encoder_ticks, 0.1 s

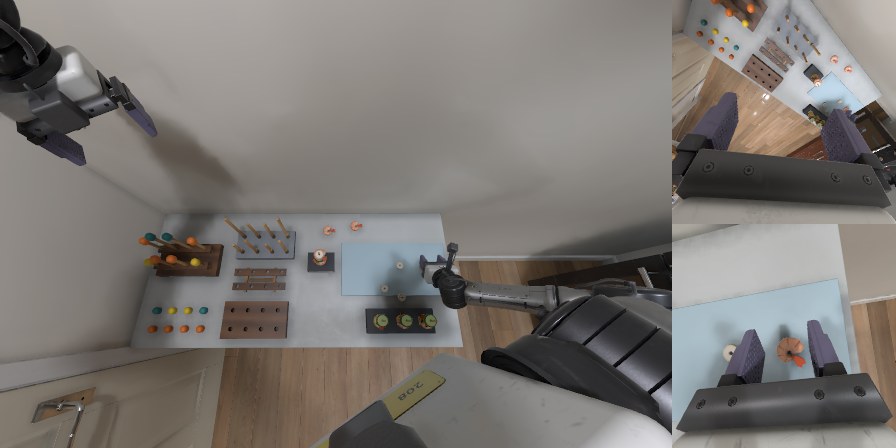R joints -31 52 -36 107 -35 -54 -69, 204 -411 81, 58 -33 -74, -50 -87 0, 50. L joints 107 26 -92 79 -76 98 -127, 593 134 637, 0 0 -100, 0 -100 0, 94. Torso joints 742. Base. Head -30 69. Camera 208 -28 925, 31 -18 -93, -50 -86 0
1695,2639,1644,3260,1651,1434,1261,50,3260,2347,998,2944,1179,3161,604,94,742,0,0,2048,1705,2830

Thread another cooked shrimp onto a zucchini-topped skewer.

1699,2633,1642,3250,1648,1438,1262,50,3260,2348,998,2944,1179,3161,604,94,742,0,0,2048,1705,2830
